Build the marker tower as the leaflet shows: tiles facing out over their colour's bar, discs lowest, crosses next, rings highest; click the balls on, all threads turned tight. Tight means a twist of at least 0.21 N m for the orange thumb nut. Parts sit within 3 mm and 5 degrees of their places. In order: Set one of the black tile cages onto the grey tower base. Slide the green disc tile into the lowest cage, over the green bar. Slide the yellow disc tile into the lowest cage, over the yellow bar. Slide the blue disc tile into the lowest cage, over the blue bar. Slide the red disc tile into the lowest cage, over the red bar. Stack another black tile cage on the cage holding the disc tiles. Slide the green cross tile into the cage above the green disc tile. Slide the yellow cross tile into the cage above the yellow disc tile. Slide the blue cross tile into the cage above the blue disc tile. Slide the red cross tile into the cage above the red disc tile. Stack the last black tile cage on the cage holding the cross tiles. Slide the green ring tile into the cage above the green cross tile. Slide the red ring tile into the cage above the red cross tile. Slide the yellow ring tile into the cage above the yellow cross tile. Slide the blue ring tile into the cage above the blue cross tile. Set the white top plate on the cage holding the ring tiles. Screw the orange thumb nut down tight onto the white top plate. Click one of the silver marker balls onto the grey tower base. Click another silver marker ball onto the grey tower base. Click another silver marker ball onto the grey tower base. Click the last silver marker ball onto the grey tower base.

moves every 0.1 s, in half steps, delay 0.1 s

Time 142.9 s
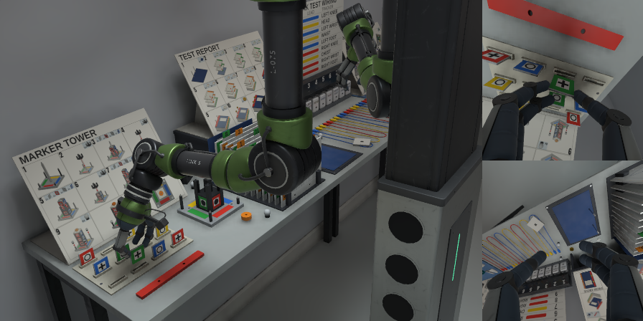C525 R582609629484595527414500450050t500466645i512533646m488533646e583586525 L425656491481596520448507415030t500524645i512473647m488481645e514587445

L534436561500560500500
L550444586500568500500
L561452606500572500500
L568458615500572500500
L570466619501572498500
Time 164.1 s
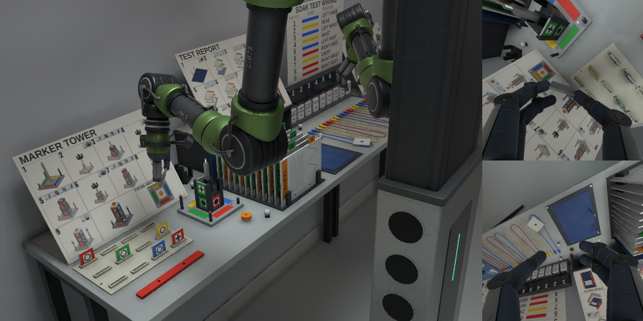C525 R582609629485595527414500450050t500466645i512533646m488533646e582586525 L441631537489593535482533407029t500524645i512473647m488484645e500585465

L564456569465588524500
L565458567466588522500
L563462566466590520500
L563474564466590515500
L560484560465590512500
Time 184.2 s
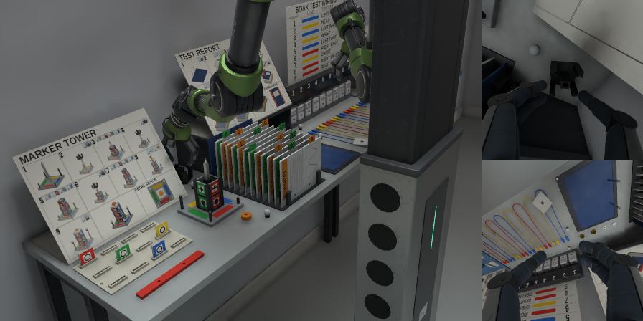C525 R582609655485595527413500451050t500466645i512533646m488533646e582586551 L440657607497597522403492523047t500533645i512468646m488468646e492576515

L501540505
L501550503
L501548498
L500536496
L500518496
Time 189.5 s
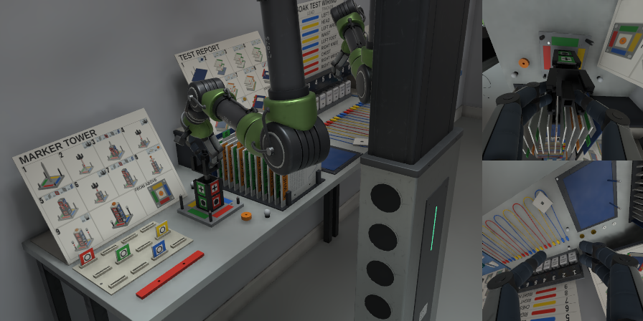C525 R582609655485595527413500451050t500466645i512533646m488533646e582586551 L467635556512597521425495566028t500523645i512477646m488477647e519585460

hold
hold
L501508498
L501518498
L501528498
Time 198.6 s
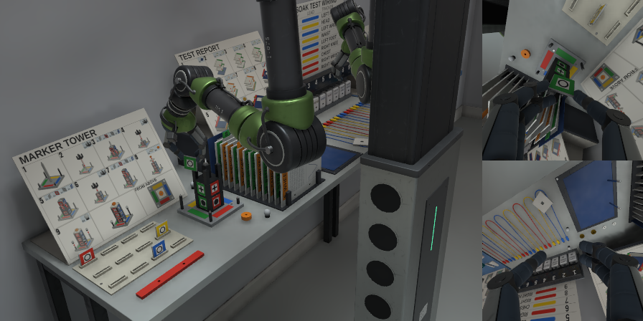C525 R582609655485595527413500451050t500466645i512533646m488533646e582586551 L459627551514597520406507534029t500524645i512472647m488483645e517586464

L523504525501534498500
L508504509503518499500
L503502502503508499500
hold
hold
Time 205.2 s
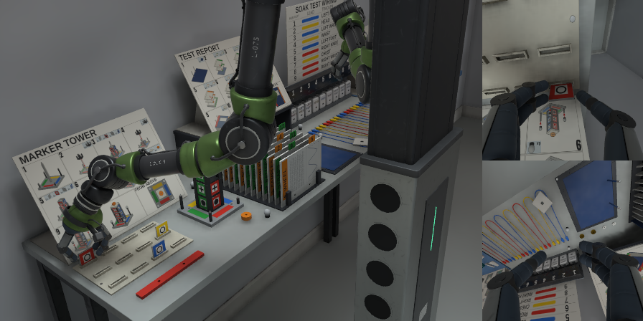C525 R582609655485595527413500451050t500466645i512533646m488533646e582586551 L393666497481596519420496440041t500530645i512471647m488472646e498586478

Li500505500m500505500
Lt500496500i500505500m500499500
Lt500499500i500501500m500502500
Lt500496499i500503499m500505499
Lt500494498i500504498m500509498
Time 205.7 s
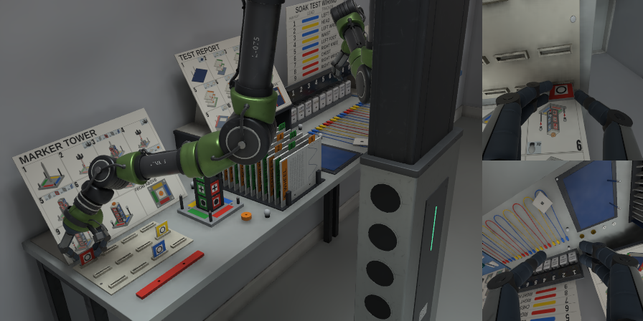C525 R582609655485595527413500451050t500466645i512533646m488533646e582586551 L393666497481596519420496440034t500526645i512477646m488473647e498586478

Lm500508498
L501496498t500493498i500504499m500509498
L501486498
L503470499
L504452500m500510498
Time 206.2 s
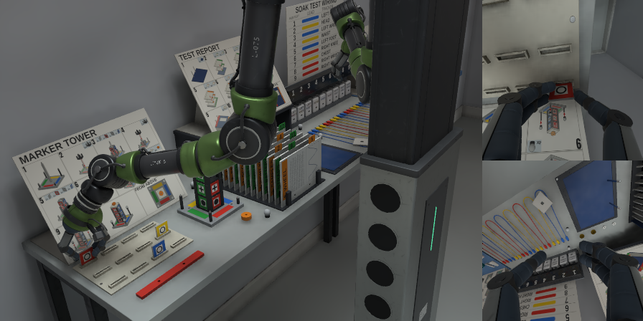C525 R582609655485595527413500451050t500466645i512533646m488533646e582586551 L393664497481596519420496440030t500525644i512482645m488473647e498586477

L511440504
L533434519
L560434537
L584434555
L600438567
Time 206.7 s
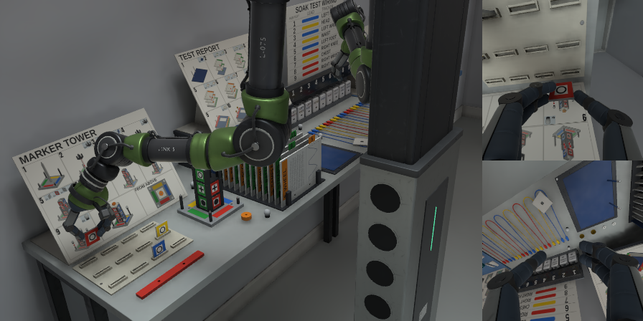C525 R582609655485595527413500451050t500466645i512533646m488533646e582586551 L402650503480596519420495440030t500525644i512482645m488473647e508587475

L610442574
L613446576501500498500
L613450576
L615452577
L615454577
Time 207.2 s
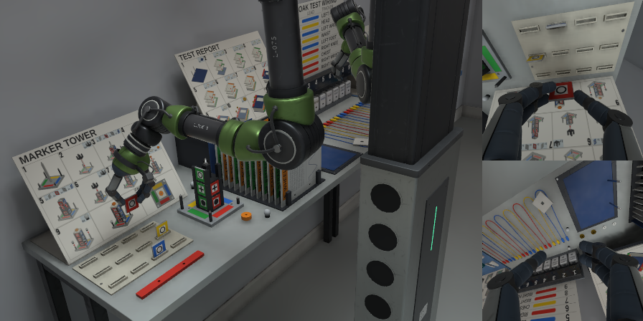C525 R582609655485595527413500451050t500466645i512533646m488533646e582586551 L426638520480596519420495440030t500525644i512482645m488473647e519586467

L617456578
L617460578499502497500
L618462579
L617464581
L616470580502500497500
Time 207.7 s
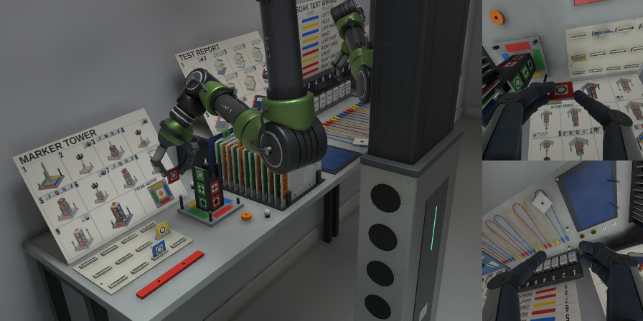C525 R582609655485595527413500451050t500466645i512533646m488533646e582586551 L452629537480596518420495440030t500525644i512482645m488473647e516586461

L608478578
L595490571
L568504558
L540514539499500497500
L519512520
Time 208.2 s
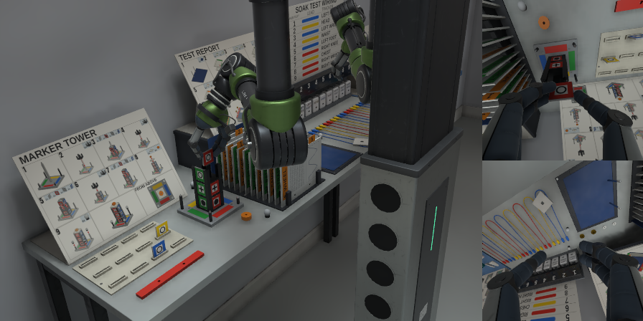C525 R582609655485595527413500451050t500466645i512533646m488533646e582586551 L470627551481596518420496440030t500525644i512482645m488473647e510587468

hold
hold
L501500498
hold
hold
hold
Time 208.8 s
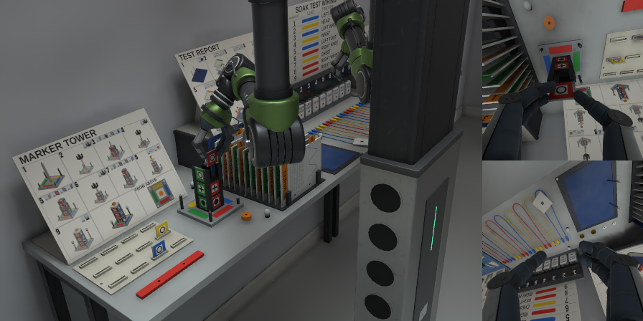C525 R582609655485595527413500451050t500466645i512533646m488533646e582586551 L471628553482597518420496440030t500525644i512482645m488473647e510587469

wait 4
L500500496
hold
hold
L499498497
hold
Lt500494499i500501500m500511497
L501500498
L501504498502502501500
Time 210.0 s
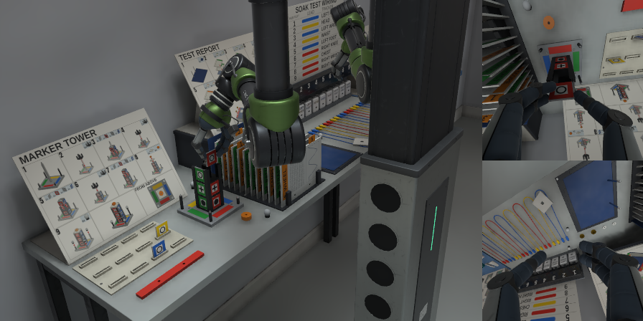C525 R582609655485595527413500451050t500466645i512533646m488533646e582586551 L471628552482597518420496440030t500525645i512483645m488474647e510587469

L501512498504504500500
L499520497504504500500
L499526497
L500530496502502501500
L502530497
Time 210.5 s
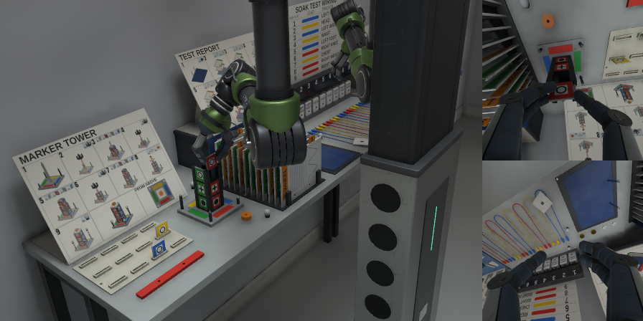C525 R582609655485595527413500451050t500466645i512533646m488533646e582586551 L471633552482596521419497442030t500525645i512483645m488474647e511586467

L502520497
hold
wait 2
Lt500495499m500508498
Lt500498500m500503499
Lt500501500i500499500m500499500
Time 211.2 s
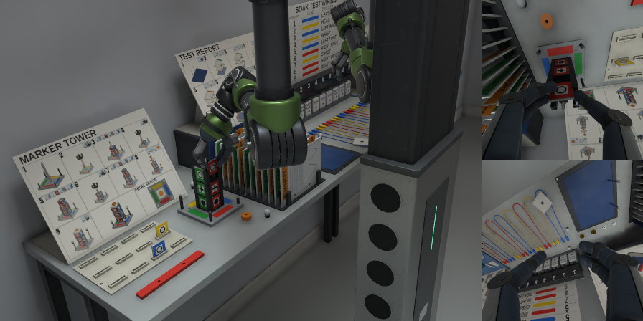C525 R582609655485595527413500451050t500466645i512533646m488533646e582586551 L471636552482596521419497442030t500525645i512483645m488473647e511586466

Lt500502500i500498500m500498500
Lt500503500i500496500m500497500
Lt500503500
Li500496500
Li500493501m500501500
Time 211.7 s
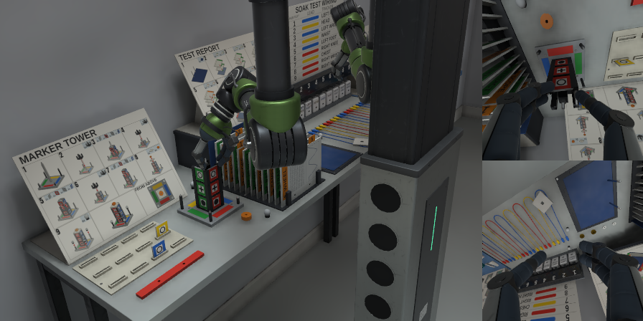C525 R582609655485595527413500451050t500466645i512533646m488533646e582586551 L471636552482596521419497442037t500529645i512479645m488470647e511586466

L501498498i500493501m500501500
L501484498i500494502
L499468497
L490454490501496498500
L478454478502488497500t500501500i500499500
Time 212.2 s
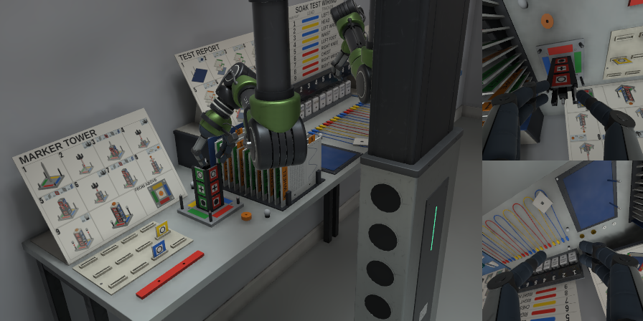C525 R582609655485595527413500451050t500466645i512533646m488533646e582586551 L470631552482596521419498441041t500529645i512472647m488471647e511586466

L450474455503480495500
L424502436503472495500
L403536424503468495500
L395562422503468495500
L395582422503468495500
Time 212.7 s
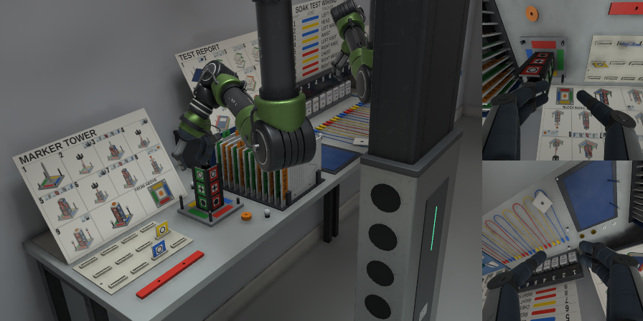C525 R582609655485595527413500451050t500466645i512533646m488533646e582586551 L454633540483596520432503427042t500530645i512471647m488471647e514586465

L399592426505468496500
L412598436504470498500
L427596447504474498500
L452578463503480499500
L473558478500486500500
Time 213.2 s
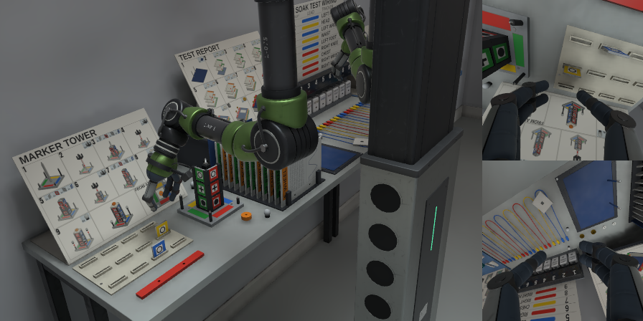C525 R582609655485595527413500451050t500466645i512533646m488533646e582586551 L435653527483597519449508414042t500530645i512471647m488471647e514587470

L492532491
L498514496499496502500
hold
hold
hold
hold
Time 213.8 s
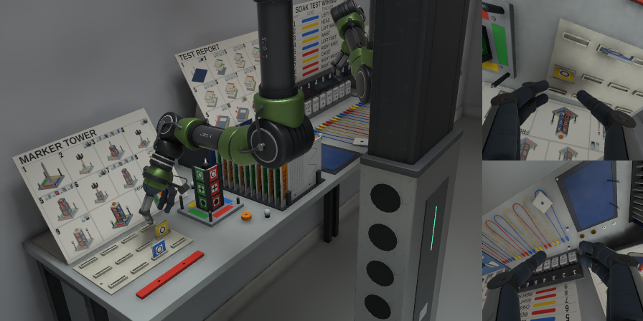C525 R582609655485595527413500451050t500466645i512533646m488533646e582586551 L434658526481597518452507413042t500530645i512471647m488471647e513587471

hold
L501506498502500501500
L502516497503500502500
L502528497
L502536497
L501532498
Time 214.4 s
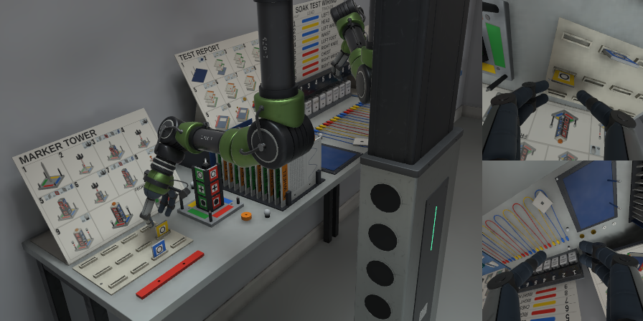C525 R582609655485595527413500451050t500466645i512533646m488533646e582586551 L434662525481596519452508413042t500530645i512471647m488471647e513587471

L501524498
hold
Lt500497501i500504500m500505500
Lt500496501i500505500
Lt500496500m500505500
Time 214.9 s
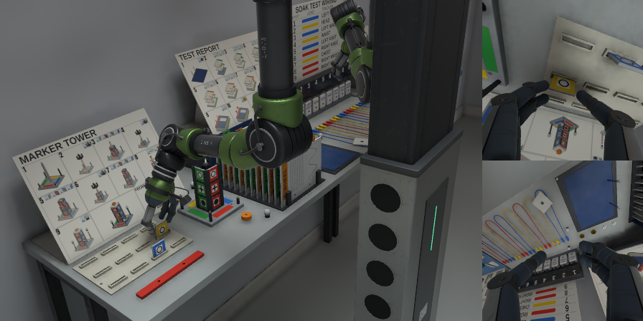C525 R582609655485595527413500451050t500466645i512533646m488533646e582586551 L434665525481596519452508413038t500528646i512473647m488474647e512587472

Li500501500m500501500
Lt500497499i500503499m500502499
Lt500494498i500505498m500504498
L501496498t500492498i500508498m500506498
L501484498
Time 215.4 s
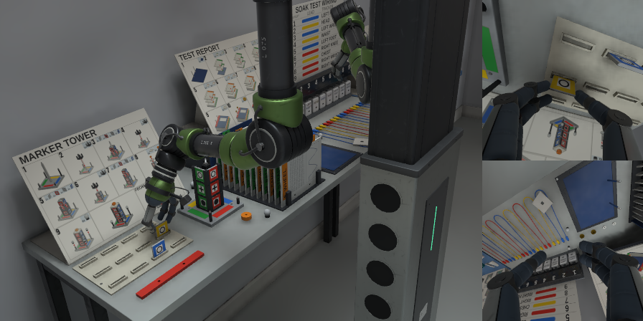C525 R582609655485595527413500451050t500466645i512533646m488533646e582586551 L434665525481596519452508413032t500525645i512473646m488479645e512587472

L501470498i500509498
L501460498502496501500t500493498m500502500
L501454498505488503500i500510498
L504458500513468510500
L507462504520446514500
